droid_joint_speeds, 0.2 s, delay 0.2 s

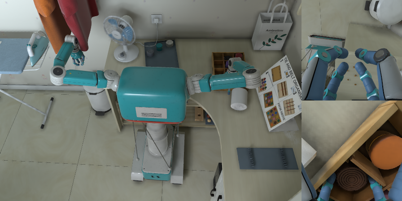R joints 71 122 -92 127 -76 63 -164, 252 -500 47, -7 9 -99, 100 -1 -7, 126, tips 0 -105 99, 104 0 100, 0 50 125, -50 0 125. L joints 91 126 -82 114 -70 92 60, 279 558 198, -1 1 -100, 60 80 0, 20, tips 0 17 123, 17 0 123, 0 -17 123, -17 0 123. Torso joints 321. Base. Camera -1026 -188 1621, 57 11 -81, 10 -99 -7

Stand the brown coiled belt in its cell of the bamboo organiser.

[0.26, 0.19, 0.25, -0.01, 0.27, 0.48, -0.07, 0.00, 0.000, 0.000, 0.000, 0.000, 0.000, 0.000, 0.000, 0.000, 0.000, 0.006, 0.000, -0.002, 0.00, 0.00, 0.00, 0.00, 0.00, 0.00, 0.00, 0.84, 0.000, 0.000, 0.000, 0.000, 0.000, 0.000, 0.000, 0.000, 0.000, 0.000, 0.000, 0.000, 0.000, 0.000, 0.000, 0.00]
